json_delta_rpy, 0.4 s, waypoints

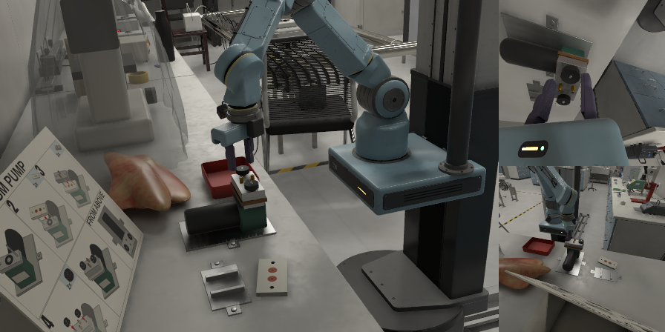R 520 269 136, -1 0 -100, -87 -49 1, 40. Camera 754 1292 570, -21 -89 -40, -96 26 -8

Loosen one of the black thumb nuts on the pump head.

{"arm": {"position": {"x": 0.4, "y": 13.6, "z": 0.4}, "rotation": {"roll": -0.2, "pitch": -0.5, "yaw": -49.5}}}
